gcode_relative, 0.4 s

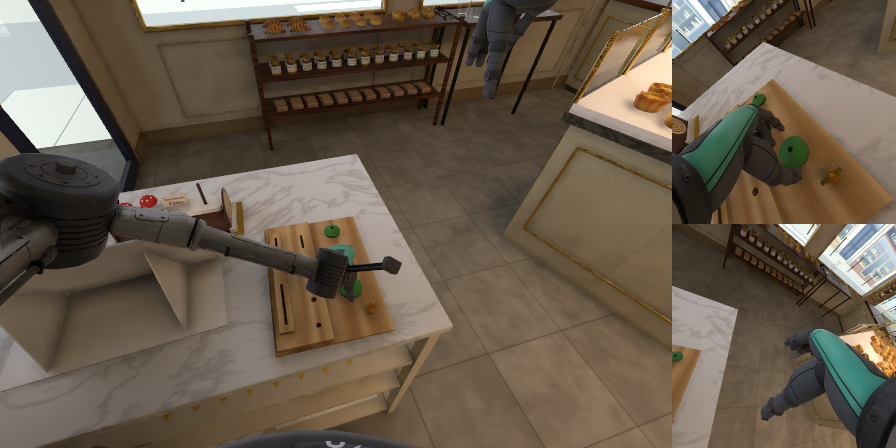R 588 -154 441, 0 0 -100, 100 0 0, 96, tips 15 -12 123, 21 106 124, 4 106 125, -13 107 122, -28 104 102. L 451 23 38, 2 -16 -99, -99 -13 0, 44, tips 15 -6 125, 15 -87 126, 6 -44 74, -10 -40 66, -21 -39 60. Base. Camera 81 9 627, 67 8 -74, 12 -99 0

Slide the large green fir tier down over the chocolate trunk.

T2 G91 G1 X-0.1 Y-0.4 Z-13.8 A0.0 B0.0 C0.0 S43.8
